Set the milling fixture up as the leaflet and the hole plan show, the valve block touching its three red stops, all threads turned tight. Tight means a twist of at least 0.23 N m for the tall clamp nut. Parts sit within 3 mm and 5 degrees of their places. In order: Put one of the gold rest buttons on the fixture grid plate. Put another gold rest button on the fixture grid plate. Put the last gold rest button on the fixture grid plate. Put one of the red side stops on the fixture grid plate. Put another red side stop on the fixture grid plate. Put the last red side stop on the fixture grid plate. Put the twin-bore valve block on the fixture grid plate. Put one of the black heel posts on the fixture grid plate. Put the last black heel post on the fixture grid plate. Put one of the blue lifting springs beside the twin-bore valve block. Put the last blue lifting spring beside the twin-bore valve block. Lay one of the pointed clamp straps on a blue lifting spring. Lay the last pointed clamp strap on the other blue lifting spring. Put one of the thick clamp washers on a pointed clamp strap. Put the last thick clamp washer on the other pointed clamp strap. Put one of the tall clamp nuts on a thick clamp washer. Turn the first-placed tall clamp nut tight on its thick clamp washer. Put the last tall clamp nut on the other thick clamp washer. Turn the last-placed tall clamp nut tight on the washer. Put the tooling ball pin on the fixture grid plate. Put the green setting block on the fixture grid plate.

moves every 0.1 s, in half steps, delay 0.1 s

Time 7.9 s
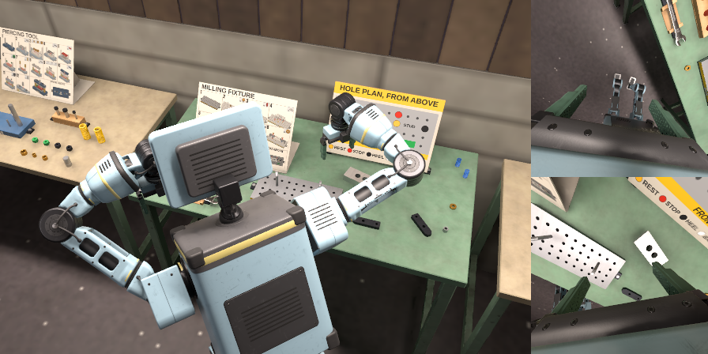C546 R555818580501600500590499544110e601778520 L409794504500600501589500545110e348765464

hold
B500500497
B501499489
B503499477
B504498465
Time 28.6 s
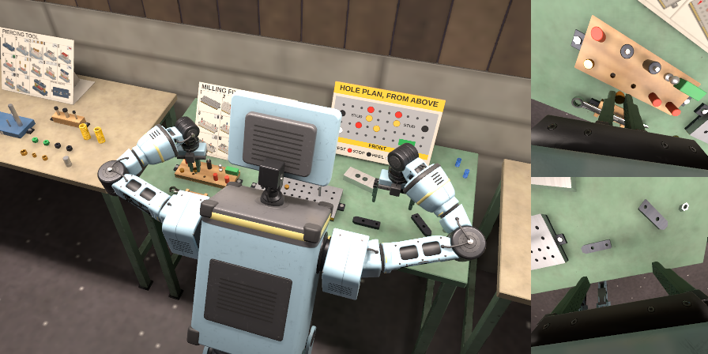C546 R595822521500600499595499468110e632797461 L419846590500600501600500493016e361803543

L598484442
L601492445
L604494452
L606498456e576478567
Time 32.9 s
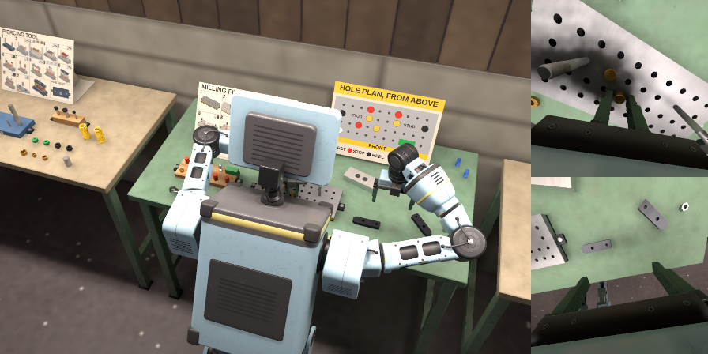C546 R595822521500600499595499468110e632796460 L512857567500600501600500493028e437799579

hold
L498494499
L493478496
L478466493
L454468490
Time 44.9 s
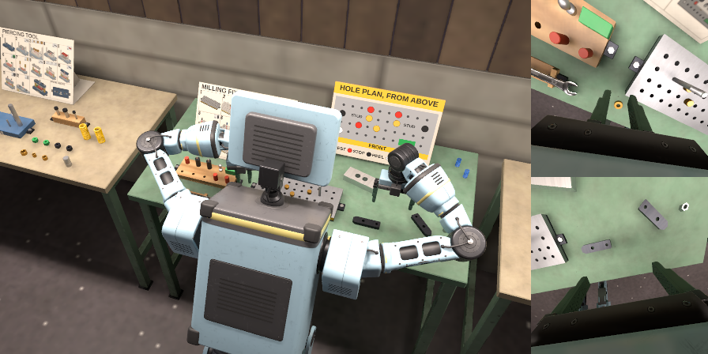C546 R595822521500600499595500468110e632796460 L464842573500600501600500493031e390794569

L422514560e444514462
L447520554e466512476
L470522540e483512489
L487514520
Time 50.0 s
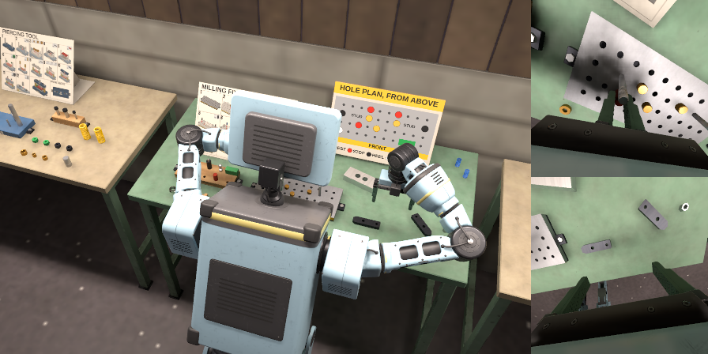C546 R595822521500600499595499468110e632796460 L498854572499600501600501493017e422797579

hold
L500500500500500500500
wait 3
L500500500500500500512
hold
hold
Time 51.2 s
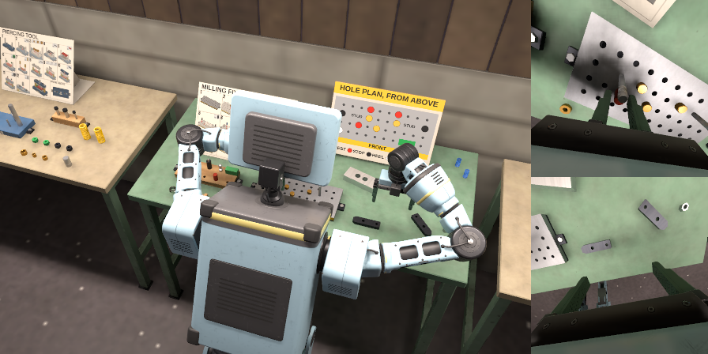C546 R595822521500600499595499468110e632796460 L498853572499600501600501493029e422797579

L470460484500500500500
L444468476
L416474480
L398476490
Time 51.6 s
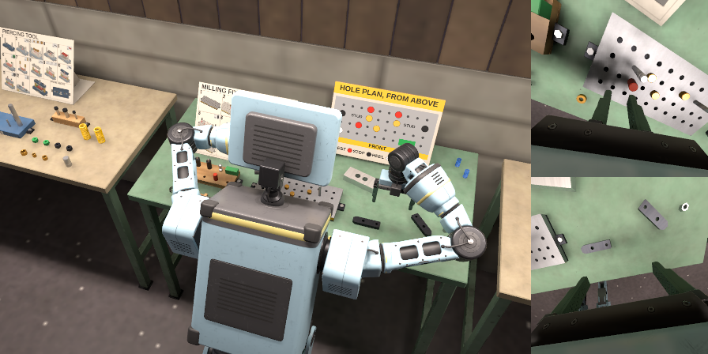C546 R595822521500600499595499468110e632796460 L489845568500600501600500492029e416794578

L390480502e389496463
L391486512e390500454
L391492523e392508446
L392498536
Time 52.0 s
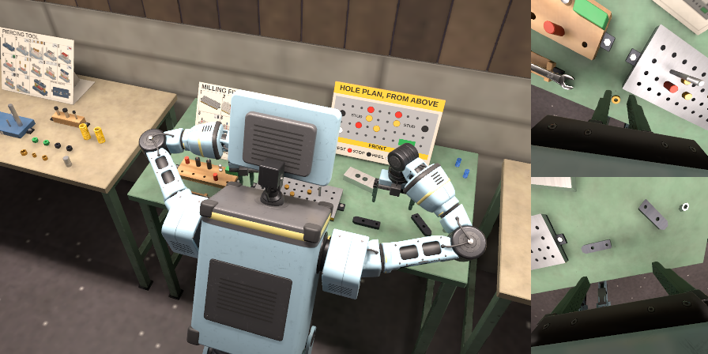C546 R595822521500600498595499468110e632796460 L466841568500600501600500492029e393793570

L397500546
L405506556
L418510566
L434518567
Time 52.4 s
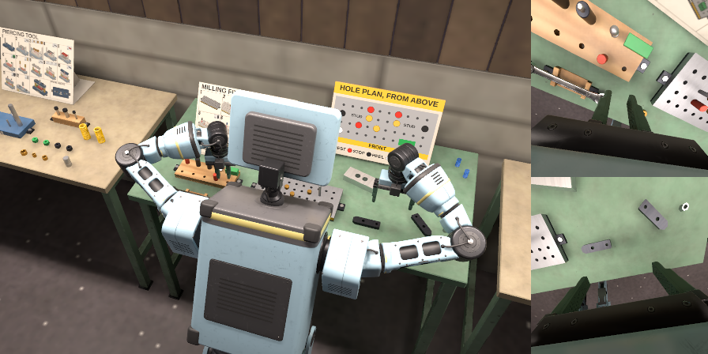C546 R595822521500600499595499468110e632796460 L445841579500600500600500492029e374798557

L457526560
L478524545
L492514523
hold
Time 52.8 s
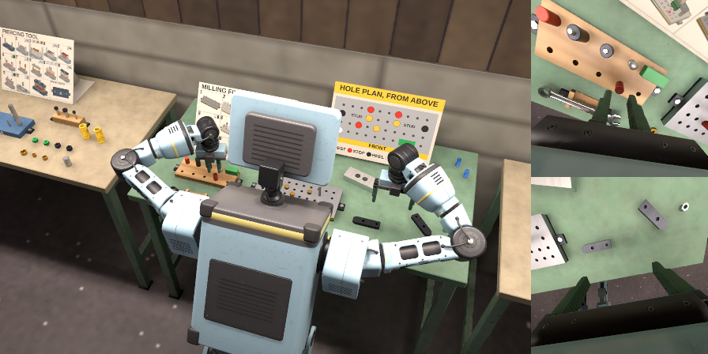C546 R595822521500600499595499468110e632796460 L436846590500600500600500492029e370801554

hold
L501514498
L501528498
L501534498e497506498
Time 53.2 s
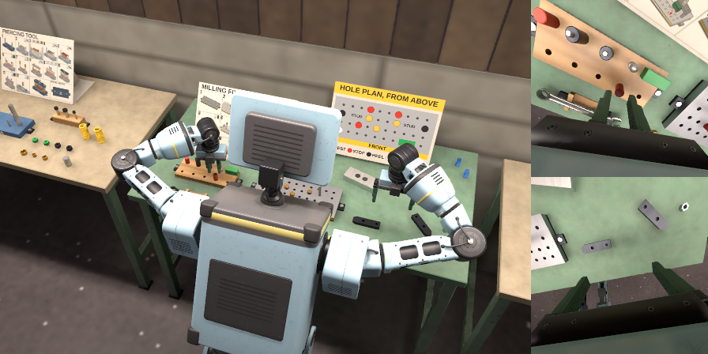C546 R595822521500600499595499468110e632796460 L437848590500600500600500492029e370801554

L500532500e498502499
L500524500
L500514500
hold
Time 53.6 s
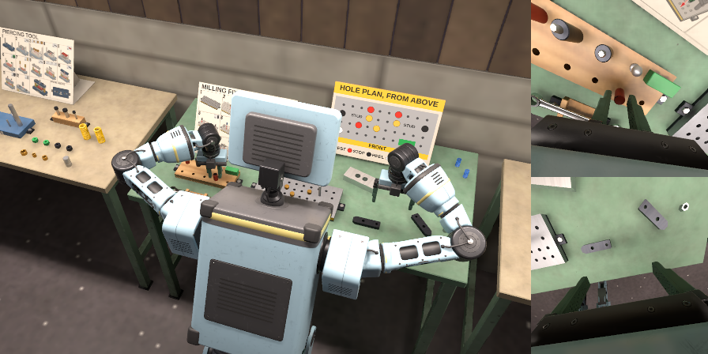C546 R595822521500600499595499468110e632796460 L437854590500600500600500493029e369802554

L500502500
L500500500500500500471
hold
hold
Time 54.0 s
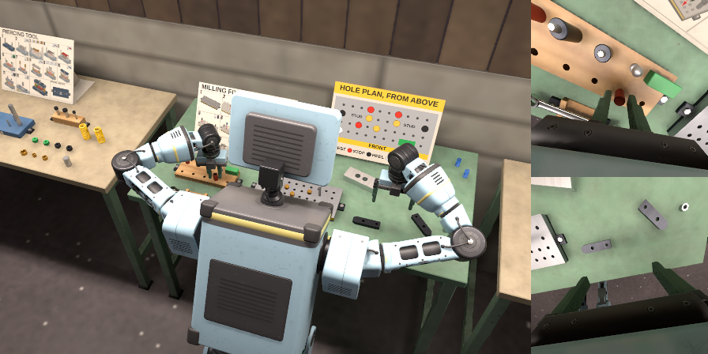C546 R595822521500600499595499468110e632796460 L436855590500600500600500493021e369803554

hold
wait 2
L502474501
L504446500
L514428497
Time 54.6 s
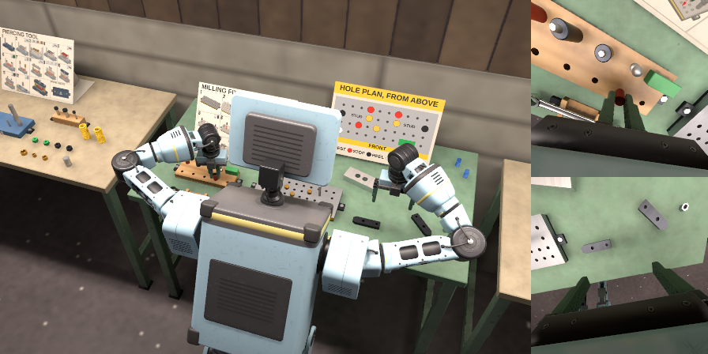C546 R595822521500600499595499468110e632796460 L437853590500600500600500493017e369802554

L527424495
L547424497
L567430495e554462541
L583438493e568456546
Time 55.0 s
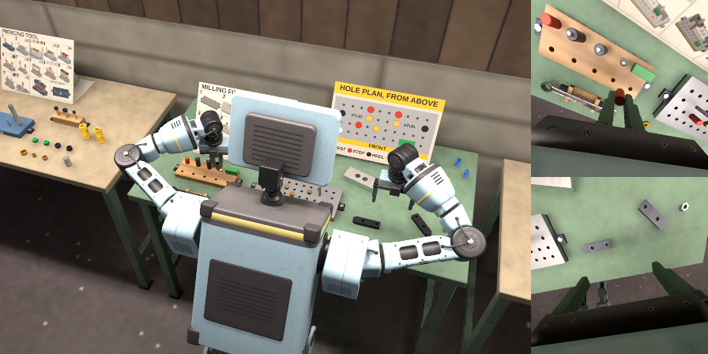C546 R595822521500600499595499468110e632796460 L442837589500600500600500493017e374797558

L594448491
L599460489
L604470490
L604480490
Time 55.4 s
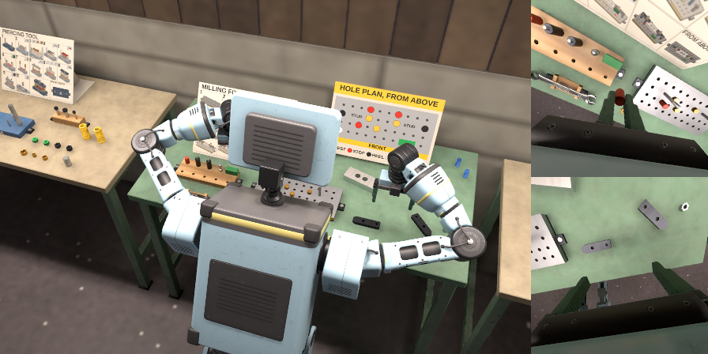C546 R595822521500600499595499468110e632796460 L462825587500600500600501492017e390789568

L605488491e593472528
L606498489
L606508489
L601524490
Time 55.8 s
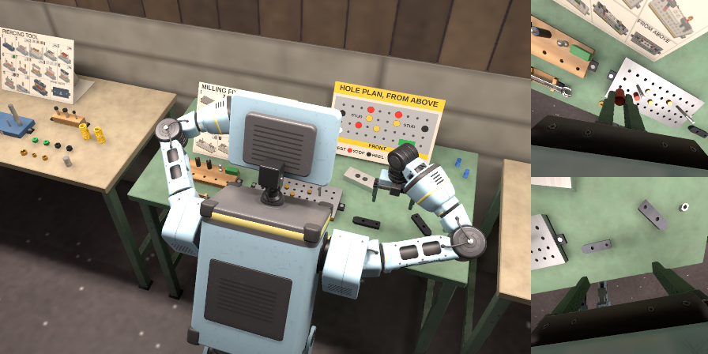C546 R595822521500600499595499468110e632796460 L484822585500600500600501492017e411784574

L592534492
L576546492
L558554494
L537566497
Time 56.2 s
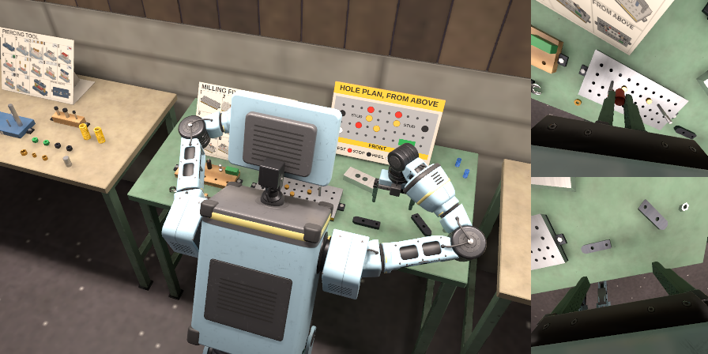C546 R595822521500600498595499468110e632796460 L504829584499600500600501492017e429786577

L520572498e516528505
L508570498
L503556499
L500534500
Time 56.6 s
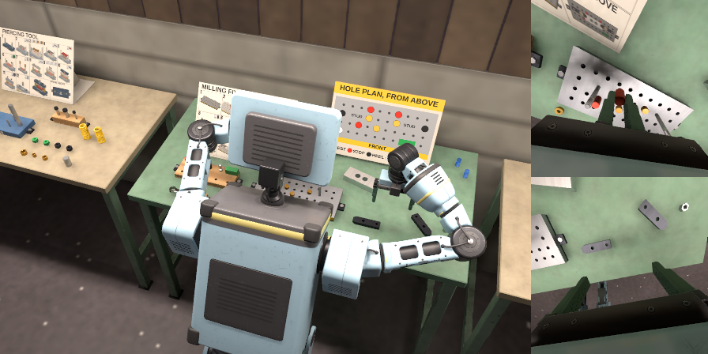C546 R595822521500600499595499468110e632796460 L510844583500600500600500492017e434792579

hold
hold
hold
hold
L498504499
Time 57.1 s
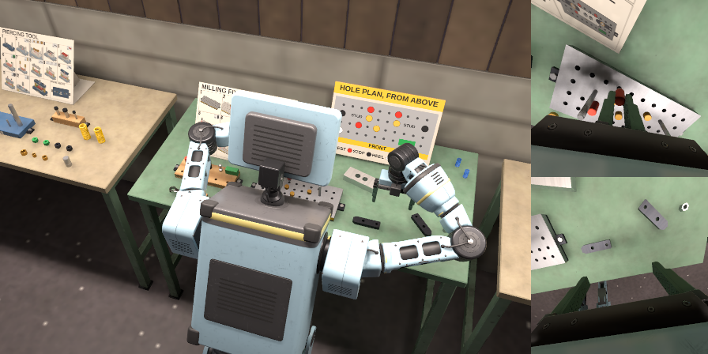C546 R595822521500600499595499468110e632796460 L510848583500600500600500493017e434795579

L497510498
L498514499
L501514498
L501516498
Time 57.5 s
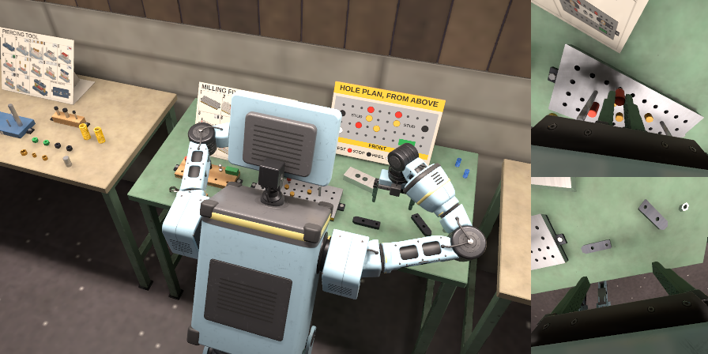C546 R595822521500600499595499468110e632796460 L509850583500600500600500493016e433796579

L500516500
L498514499
L498512499
hold
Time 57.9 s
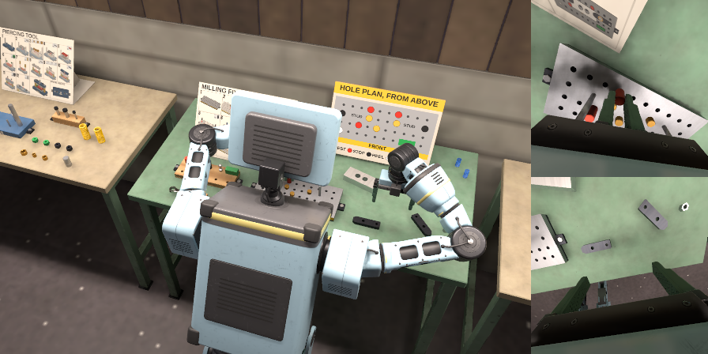C546 R595822521500600499595499468110e632796460 L510853583500600500600500493016e433797579

L499504497500500500500
hold
hold
L500500500
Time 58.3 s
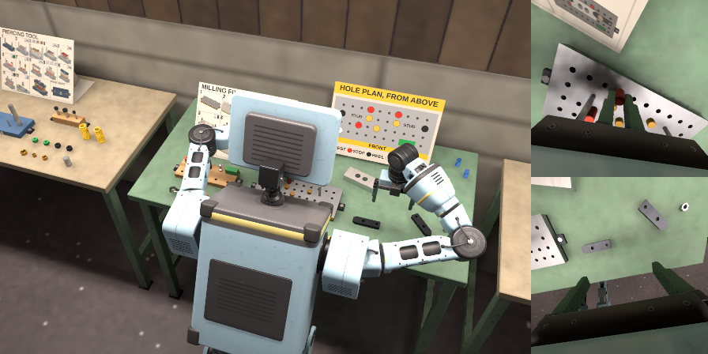C546 R595822521500600499595499468110e632796460 L509854583500600501600500493016e433798579

hold
L500500500500500500500
hold
L500500500500500500512
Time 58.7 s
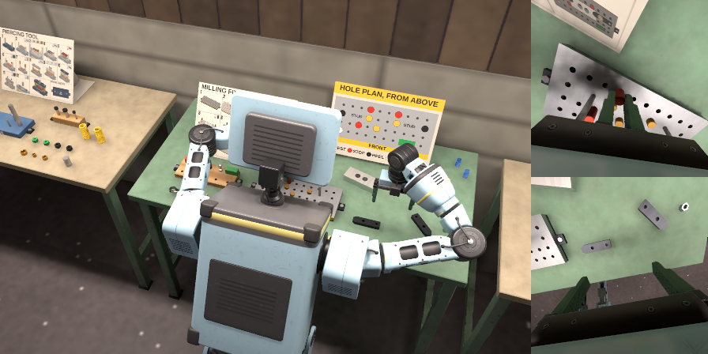C546 R595822521500600499595499468110e632796460 L509854583500600501600500493016e433798579

hold
hold
hold
L500490500
L500468500
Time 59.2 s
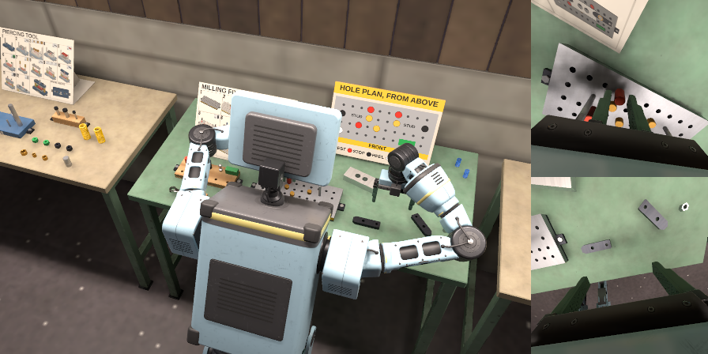C546 R595822521500600499595499468110e632796460 L509854583500600501600500493028e433798579

L498442499
L498426499
L489422502
L474430507
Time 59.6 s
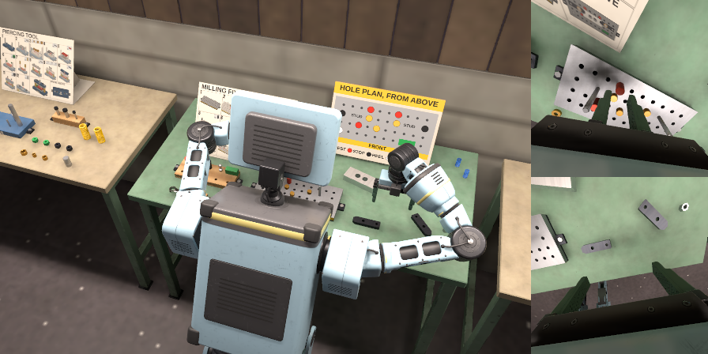C546 R595822521500600499595499468110e632796460 L509843583500600501600500493028e433793579

L454442516
L431454523
L414464528e425484491
L404472529
